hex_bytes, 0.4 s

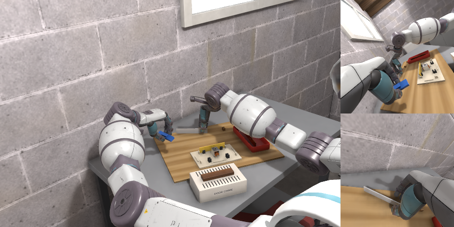R 104 751 1339, -21 98 1, 10 1 100, 27, tips 21 34 153, 30 82 155, 5 82 155. L -67 673 1150, 29 92 27, -66 40 -63, 15, tips 21 -40 152, 28 -76 154, 5 -76 155. Camera 1645, -3 45 89, 100 7 0

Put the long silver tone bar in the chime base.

7E67FB873800800800C518008008008008008008008008008008017FF800800800FE3800800800800800800800800800
